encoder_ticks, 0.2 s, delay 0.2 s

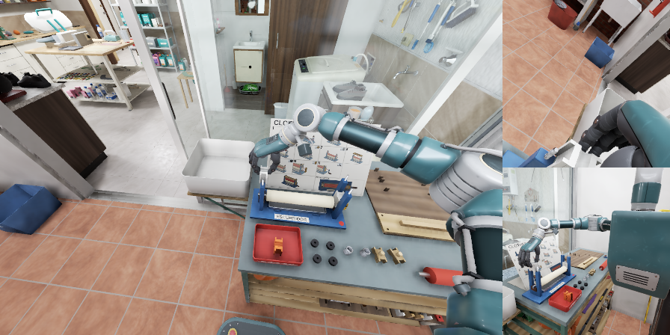R joints 90 33 -92 88 117 -58 -45, 537 25 204, -3 3 -100, -3 100 3, 20, tips 14 29 124, 21 64 125, 3 64 125, -12 87 125, -25 89 108. Torso joints 793. Base. Camera 135 9 636, 69 10 -72, 14 -99 0
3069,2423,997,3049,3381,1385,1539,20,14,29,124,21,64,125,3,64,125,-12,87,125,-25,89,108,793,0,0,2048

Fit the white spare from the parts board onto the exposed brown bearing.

3061,2423,995,3048,3376,1391,1535,5,16,49,118,20,52,122,4,57,123,-12,87,125,-25,90,108,793,0,0,2048
